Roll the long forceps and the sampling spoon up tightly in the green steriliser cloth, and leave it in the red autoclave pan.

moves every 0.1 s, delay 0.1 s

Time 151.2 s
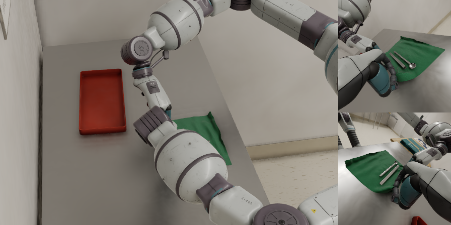C537 R491776594501600496541496409000t524549633i528567635m509556579e560701686 L497776558499600504490503401000t525451632i529433635m508444579e556726439

R513495501500482508500 L512495503497518508500
R515493502500478510500 L515494504497522509500e497495506
R516493502500476511500 L516494503497524510500e497493506
R516493502501476511500 L516493503496525510500
R516495502501476511500 L516495503496524511500
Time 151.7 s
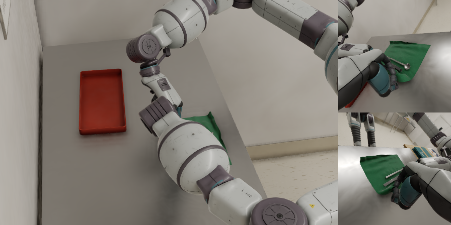C537 R497773594486599494569505428000t524549633i528567635m509556579e563699689 L503773560485599502458495409000t524451632i529433635m508444579e555723442

R516496502501477512500 L516495504495523511500
R517498503502478514500 L517497503493521513500e497487506
R518498503503481517500 L518498504491519515500e498482504
R518500503503482519500 L519500503491518517500e499481503
R518501503503483520500 L519502503490517517500e499481504
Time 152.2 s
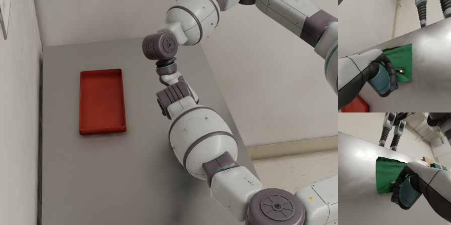C537 R505772596465593488587527458000t523549633i528567635m509556579e569698694 L510772561463593500431473433000t524451632i529433635m508444579e554717445

R520502504504484520500 L520503503490516517500e499480505
R523504504504486519500 L523505503490514517500e499480506
R526506505504488517500 L526505504491512515500
R525506505504491515500 L526505504492509513500
R520504505503494511500 L520504503494506510500
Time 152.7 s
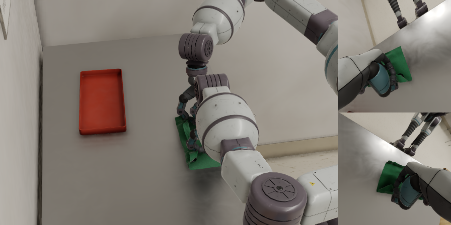C537 R513773597442579481581555481000t523549632i528567635m509556579e579700702 L519773563439579499429445455000t524451632i529433635m508444579e553709447

R510502502 L510503500
L502501499
hold
L499500499500500499500
hold
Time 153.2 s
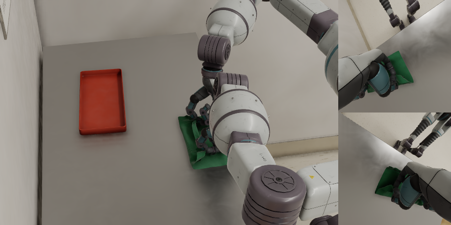C537 R518773597435574480576563487000t523549632i528567635m509556579e583702705 L524774564432573498432437463000t524451632i529433635m508444579e553706448

R500500502
R500499502t502507496i501492495m500500501 L500499500t501494497i500507496m500501501
R501498501t501500499i500500498m500499507 L501498500t501501499i499500498m500501506
R501497501t501492500i499508499 L501497500t501508501i499492500m500501510
Rt501494501i499507500m500498510 Lt501507502i499493501m500501512
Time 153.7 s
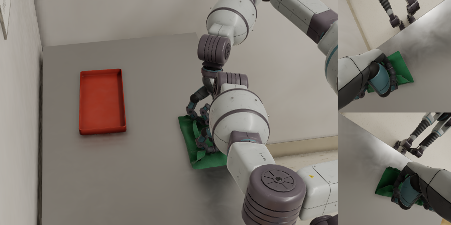C537 R519773598436574480576563487000t523548632i528568635m509555583e584702705 L525773564432573498432437463000t524452631i528432634m509445582e553706449

R501495501499502496500t501496501i500504501m499500509 L501495500502498496500t500504502i499496502
R502490502498505490500t500497501i499503501e497499498 L503489500505494490500t499504501i499496501
R504486503496510484500t500494500i499506500e496499497 L505485499509490485500t499506500i499494500
R507487503495515480500t500491501i499508500 L507486498511485483500t500508500i499492499
R508491503495520480500t500493500 L508491498511481484500e507512483
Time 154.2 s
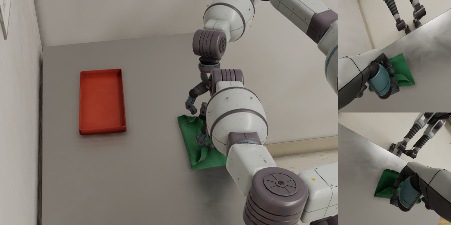C537 R520769599443580482582554480003t524541633i526576635m508554593e583701705 L526769564441581499429447454004t524460633i526423636m509446592e554707446

R507496503495524483500 L508496498510477486500e507510485
R507500504496526485500 L508500499509474488500i500499500e508508484
R507501505496527486500 L508502499508473488500e508508485
R508502505495527487500 L509503498508473489500e510509481
R508503505495527487500 L509503497508473489500e511510480
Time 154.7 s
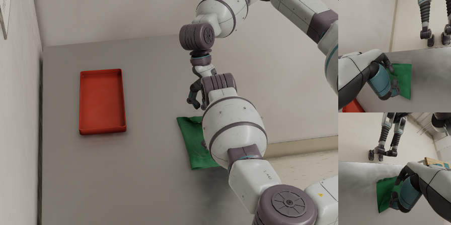C537 R525767601464593494578526443013t524534633i526582635m508554593e585702706 L531768563464593494445473421013t524465633i526418635m509446592e557712438

R508503505496526487500 L509502497509473489500e512509481
R507503505496526487500 L508502498509474489500e513507479
R507504505496527487500 L508504497509474489500e514506479
R507503506495527487500 L508504497508473488500e514507479
R507502506496525488500 L509503497508475489500e514506481
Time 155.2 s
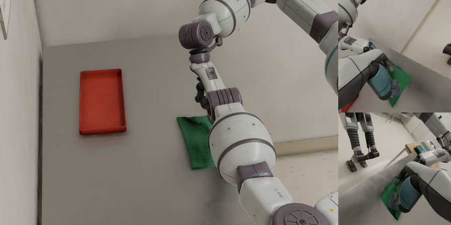C537 R529769604485599500547507412013t524534633i526582635m508554593e592707711 L537769562485599496484493401013t524465633i526418635m509446592e563716429

R506503505496522489500 L508503497507478490500e513506482
R504502503497516492500 L505502498505484494500e509502489
L503502499
R500500501
hold
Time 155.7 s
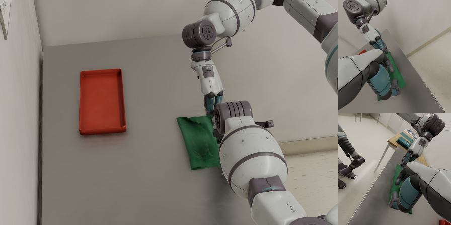C537 R533770606501600497516497401013t524534633i526582635m508554593e600711714 L541771561499600503517503401013t524465633i526418635m509446592e568717422

R500500500
R499501499 L499501500
R494508499 L499506502
R489515499 L499512503
R491520499 L499517503500500499500
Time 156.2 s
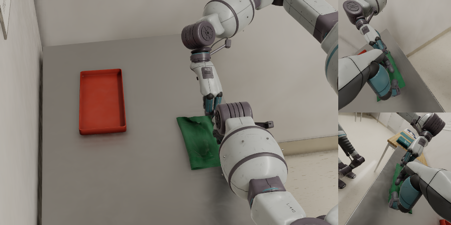C537 R531772605500600497516497401013t524534633i526582635m508554593e599711714 L541772561499600503516503401013t524465633i526418635m509446592e568718423

R497520500 L499517502
R505516501 L501516501
R511511502 L503514501
R512509502 L503512501
R509508502 L502509501e500502499
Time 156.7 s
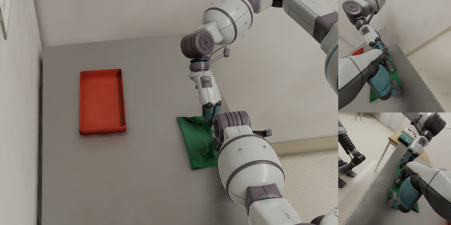C537 R532780606500600497516497401013t524534633i526582635m508554593e598712714 L541780562500600503517503401013t524465633i526418635m509446592e567723423

R504505501 L500505500
hold
Ri499501501 Lt500501501
Lt500502501i500500501
Lt500501501i500499501
R500503500t500503501i500497501 L500504500t500497501i500503501
R500503499t501506501i501494501 L500504501t500493501i500506501
R500503498t500510501i501491501 L499504502t500490501i501509501
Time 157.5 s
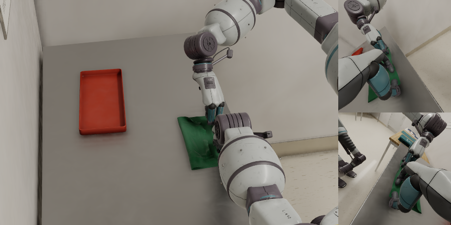C537 R534781606500600497516497401012t524535633i526581634m508554593e600714715 L541781562500600503517503401012t524465633i526419635m509446592e567723423

R499503498t500501500i500499500m500500499 L499504503t501500500i500501500
R499504498t501503498i501496498m501500496 L499504502t501498498i501504498m500500497
Rt501507496i501492496 L499504501t501494496i501507496m500501496
R500503498m500500496 L499503502i501508497
R500502498t501506498i501493498m500500496 L499502502t500494498i501507498m500500496
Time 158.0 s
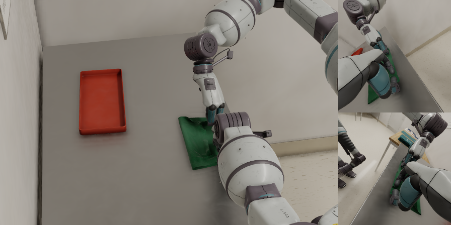C537 R534782605501600497516497401000t525546630i527571632m509555589e599713714 L541781564500600503517503401000t525455630i527428632m509446589e566723425

R500501497t501504499i501495499m500500496 L500501502t501495499i501505499m500500496
R500500498t500504500m500500496 L500501502t500496500i500504500m500500496
Rt500504500i500496500m500500496 Lt500496500i500504500m500500496
Rm500500496 Lt500496499m500500496
R500501500t500505499i500495499m500500496 Lt500495499i500504500m500500496
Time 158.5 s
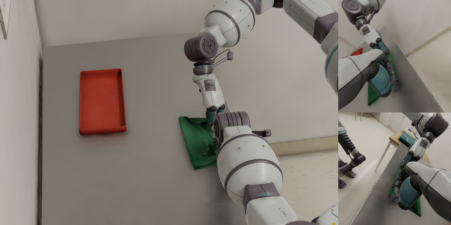C537 R534782604500600497516497401000t525550630i528567632m509555584e599713714 L541781565500600503516503401000t525450630i528434632m509446584e566723426

Rt500506498i501494498 Lt501494498i501505499m500499497
Rm500501498
Rt501507497i501493497 L499502500t501493497i501506498m500498499
Rm500501499 Lm500499499
Lm500499499
Lt501492497
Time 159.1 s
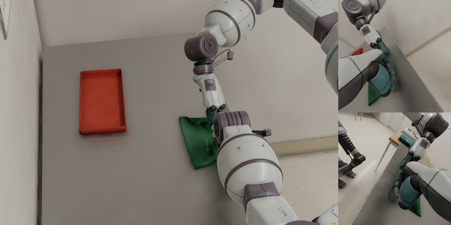C537 R534781604500600497516497401000t525550631i528567633m509556579e599713714 L541781565500600503517503401000t525450631i528434633m509444579e566723426

hold
R498499500500503500500 L498500499500497500500
R496495500500507500500 L496496499500493500500i501507497
R494489500500511500500 L494490498500489500500
R493483499500514500500t501508497 L493485498500485500500t501492496
R493483500500515500500 L493484498501485500500i502507497e502486499
R494486500499513499500i502492497 L495487498501488500500t501491496
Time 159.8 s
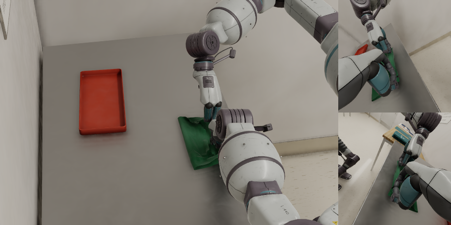C537 R532777603500600497500497400000t525550632i528567634m509556579e602713715 L538777564500600503533503406000t525450632i528435634m509444579e566719425

R496492500499508500500 L496491499500492500500i501508496
R498497500t501508496
Rt501509496i501491496 Lt501491495
R500500500500500500500i500491495
hold
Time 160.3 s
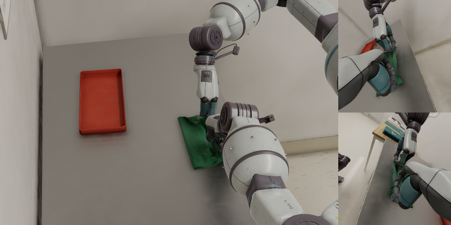C537 R530774604500600496490496401000t524551632i529566635m509556579e603713716 L537774564500600503542503409000t524449633i528435634m509444579e566717424

R500500500t502509496
R496498500500504498500 L497498499501496499500
R491494499501511495500 L491494498501489496500
R485490498501518493500 L485491496502482493500
R482488498501523491500 L482489496502478491500
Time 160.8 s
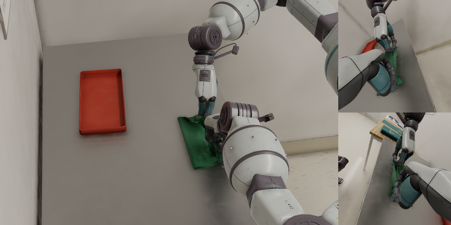C537 R529772603505600497481498402000t523551632i528566635m509556579e602711715 L535772563503600504550502414000t524449633i528435634m509444579e567717424

R481488499500525491500 L482488495502476490500e499490502
R481488498501525491500 L482487496502475491500
R481490498501524491500e490492495 L482489496502475491500
R481493498501524490500i502491495e487493493 L482493496502476490500
R480497498503523489500 L481497495500478488500
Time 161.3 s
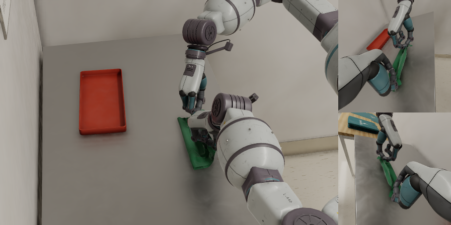C537 R520767602519598494442506419000t523551632i528566635m509556579e597707713 L527767561516598512581494442000t524449633i528435634m509444579e565714426

R480501498506521487500 L481501496498479486500
R481506498508520485500 L482507496497480484500
R480510498508519484500 L481510496497481483500e490498514
R477512497508518485500 L477512495497482483500e490501514
R472515496508515487500 L472514494497484484500e489502517
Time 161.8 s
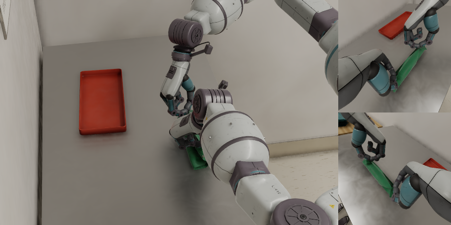C537 R511768601541591493422531446000t523551633i528566635m509556579e582697703 L518769559537591519591469474000t524449633i528435634m509444579e561713433

R471516495507512489500 L471516494497488487500e489505517
R472515496506509491500t503509495 L473515495498491490500e490505516
R481510497504506494500i501491495 L481511497498494493500
R490504499 L491504498
R499500500501501500500
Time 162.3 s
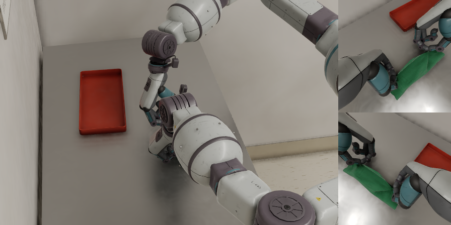C537 R499775599555584494421549463000t523551633i528566635m509556579e570693693 L506775557550583523587451491000t524449633i528435634m509444579e557715439

hold
hold
hold
hold
hold
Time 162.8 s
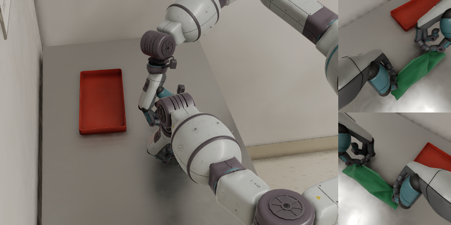C537 R499775599555584494421549464000t522551633i528566635m509556579e569692692 L506775557550584523587451492000t524449633i528435634m509444579e557715439

hold
hold
hold
R499499501 L499498500
R500497501t503505497i501495496m500499502 L499496500t502495497i501504498m500501503
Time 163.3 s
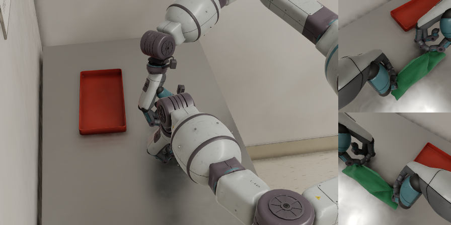C537 R499775599555584494421549464000t522551633i528566635m509556579e569692692 L506775557550584523587451492000t524449633i528435634m509444579e557715439

Rt502496499i500504499m500498508 Lt501504499i500495500m500500507
R501497500500500501500t502498500i500502500m500499508 L501497500500500501500t500502500i499497501m500501513
R502492500498501505500t501494501i499506501m500500506 L503492501500499505500t500505501i499494502
R505485499497502510500t500493501i499507501m500500508 L505485502500498510500t500507501i499493501
R509482498496503514500t500490501i498510500m500500503 L508483505499498515500t500510500i499490500m500500502
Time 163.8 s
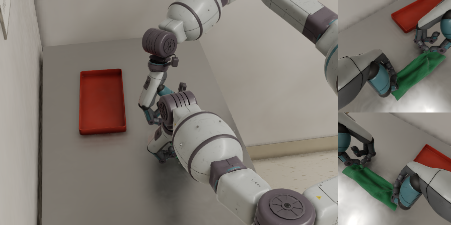C537 R499772599551586492418545464000t524547633i527570635m509554587e571692693 L506772557546586523589454492000t524453633i527430635m509446591e557714439

R513485496496503516500t500489501i498511500m500500503 L510486507499497517500t500512502i499489500m500500501
R514494493495502517500t500489501i498511500m500500502 L512495511499497517500t500512501i498489500e503486498
R515502489495502517500t500489501i499511500 L512501513499498517500t500512501i498489500
R517507487495502517500t500489500i499510500 L513507515499498517500t500510500i499490500
R517507487495502517500 L513507516499498518500t500506499
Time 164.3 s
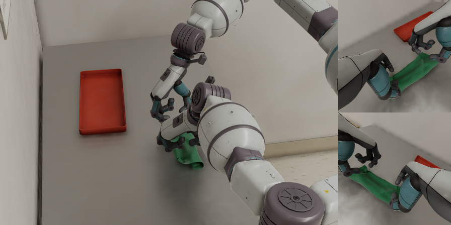C537 R504769596525596484408518465020t524530634i525587635m509554593e584695704 L510769562519596523598482497021t524471634i525413635m509446593e559707436

R517507488495502515500 L513507515499498516500t500503499
R514506490496502513500 L511506513499499514500
R509504494497501508500 L506504507500499508500
R503502497499500503500 L502503503
L499500500500500500500
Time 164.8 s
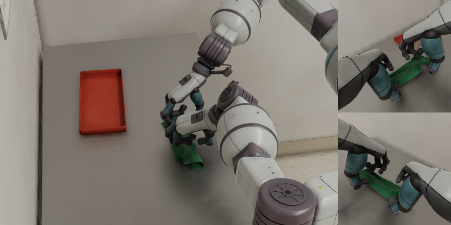C537 R510771591503597478406496467028t524525634i525592635m509554593e592702710 L514772568496597522600504500028t524475633i525408635m509446593e557708440

Le500496501
hold
hold
R501506500 L501506500
R502515500 L502515500
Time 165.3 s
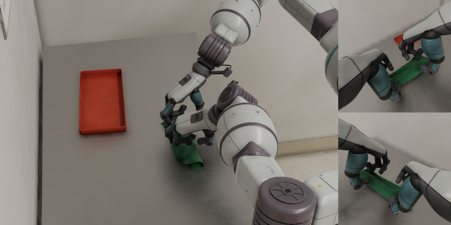C537 R510771591504597478406496467028t524525634i525592635m509554593e592702710 L514772568497597522600504500028t524475633i525408635m509446593e557707441

R503522499 L502522501
R502523499 L501523502
R501518499 L500519502
R500512499 L501512501
R500507499 L501506501
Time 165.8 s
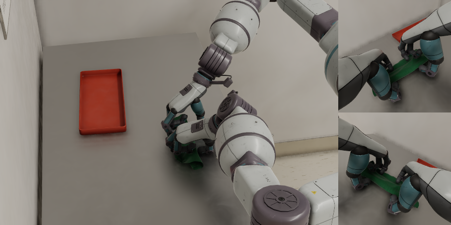C537 R511781590504597478406496467028t524525634i525592635m509554593e591704709 L515781569497597522600503499027t524475633i525408635m509446593e556714441

R500506499
hold
Rt501500501 Lt500503502
Rt501503501i500496500 Lt500499502i500504500
Rt501504501i501495500 Lt500497502i500505500
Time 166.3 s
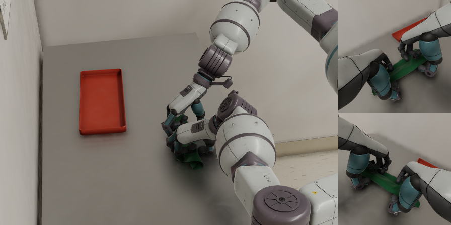C537 R511781590504598478406497467027t523525632i525592635m509554593e590704709 L515781569497597522600503499026t524474632i525408635m509446593e555714441

Rt501504501i501495500 Lt500497501i500505500
Ri501495500 L498505500t500497501i500505500
Rt500503501i500495500 Li501505500
Rt500503501i500495500 Lt500497501i500505500
Rt500503501i500495500 Lt500497501i500505500
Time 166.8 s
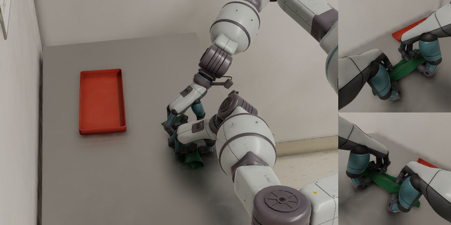C537 R511781590504598478406497467019t524529632i526583635m509554593e590704709 L516781569497597522600503499019t524471632i526417635m509446593e555714441

R499506500t500504501i501495500 Lt500496501i500505500
Rt500504501i501495500 Lt500496501i501505500
R498505500t500504501i501495500 Lt500496501i501505500
Rt500504501i501495500 Lt500496501i501505500
Rt499504501i500495500 Lt500496501i501505500
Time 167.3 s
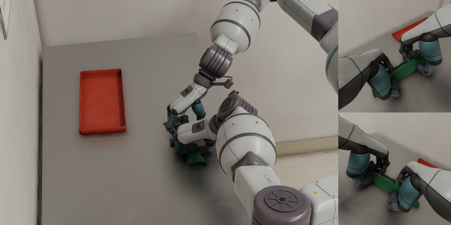C537 R511781590504598478406497467011t525534633i527576636m509554593e590704709 L516781569497597522600503499011t524466633i527424636m509446593e555714441

R499506500t499504501i500495500 Lt500496501i501506500
R499506500t500502500i500497499 Lt500498500i500503499
Rt500508497i501492496m500500497 Lt500493498i501508496m500500497
Rt501512496i502488494m500499496 Lt500488495i502513493m500501496
Rt500513495i502487494 Lt500487495i502514493
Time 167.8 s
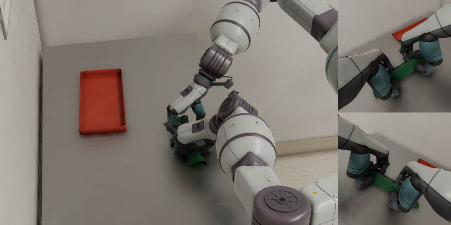C537 R511781590504597478406496467008t525536633i527575635m509554591e590704709 L515781569497597522600504500009t525465633i527425636m509445591e555714441

Rt500512496m500500496 Lm500500496
Ri502488495m500500496 Lm500500496
Rt500512496m500500496 Lm500500496
Rt500513495m500500496 Lm500500496
Rm500500496 Li502513495m500500496
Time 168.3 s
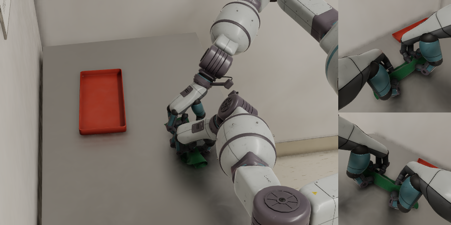C537 R511781590504597478406496468006t526537633i527572634m509553585e590704709 L515781569496597522600504500007t525464633i527426634m509446585e555715441

Ri502488495m500500496 Lm500500496
Lm500499497
Rm500501498 Lm500499498
Rm500501498 Lm500498498
Rm500502498
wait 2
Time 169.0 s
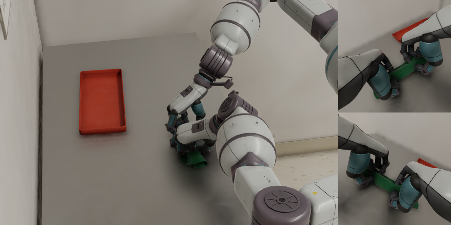C537 R511781590503597478405496468007t526537633i527572634m509556579e590704709 L515781568496597522600504500008t526464633i527426634m509444578e555715441

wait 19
Rt500512496i502489495
Rt500510497i502491497m500500501
hold
Ri502490496m500500502
Rt499511496i501489495m500500501
